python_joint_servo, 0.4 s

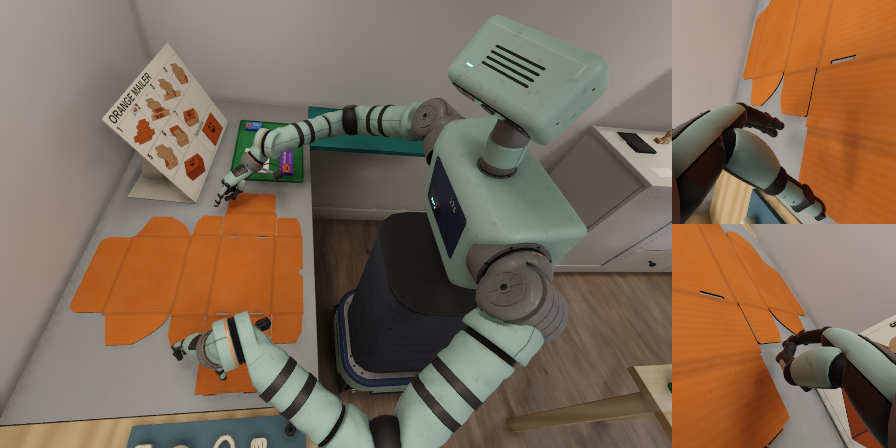R joints 46 54 -36 91 71 -49 18, 620 -231 780, 18 10 -98, 84 50 21, 0, tips 27 65 79, 24 92 102, 5 34 54. L joints 50 45 -29 93 65 -88 29, 615 239 800, 5 26 -96, -87 49 9, 81, tips 13 10 103, 18 -89 104, 3 -90 105. Torso joints 175. Base. Camera 454 410 1486, -16 -61 -78, -99 7 14
right.servo_j([0.799, 0.946, -0.621, 1.587, 1.237, -0.854, 0.312])
right.gripper.move(0.000)
right.move_thumb(0.027, 0.065, 0.079)
right.move_index(0.024, 0.092, 0.102)
right.move_middle(0.005, 0.034, 0.054)
left.servo_j([0.880, 0.778, -0.504, 1.619, 1.142, -1.528, 0.502])
left.gripper.move(0.081)
left.move_thumb(0.013, 0.010, 0.103)
left.move_index(0.018, -0.089, 0.104)
left.move_middle(0.003, -0.090, 0.105)
torso.move(0.175)
base.move(0.000, 0.000, 0.000)

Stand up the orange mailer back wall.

right.servo_j([0.782, 0.906, -0.635, 1.541, 1.203, -0.808, 0.274])
right.move_thumb(0.028, 0.065, 0.079)
right.move_middle(0.005, 0.033, 0.054)
left.servo_j([0.856, 0.751, -0.522, 1.581, 1.086, -1.464, 0.470])
